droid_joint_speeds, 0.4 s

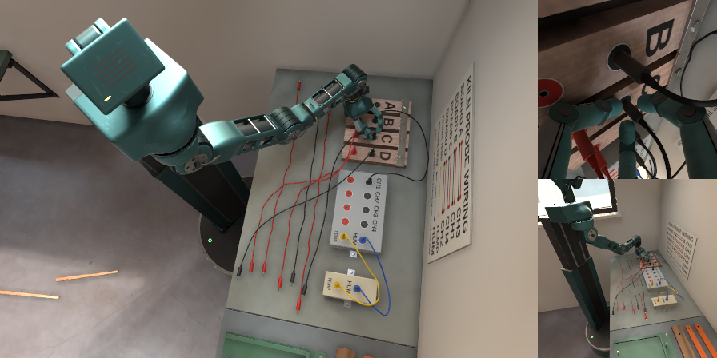R joints -81 44 51 -3 -94 87, 271 512 50, 68 -6 -73, 72 -9 69, 22, tips 0 -15 150, 18 11 153, -18 10 153. Torso joints 666. Base. Camera 550 -42 1247, -33 15 -93, 70 70 -14

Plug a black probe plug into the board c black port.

[-0.02, -0.01, 0.08, 0.00, -0.07, 0.02, 0.82, 0.000, -0.007, 0.001, -0.008, -0.004, -0.003, 0.011, -0.006, -0.003, 0.000, 0.000, 0.000, 0.000]
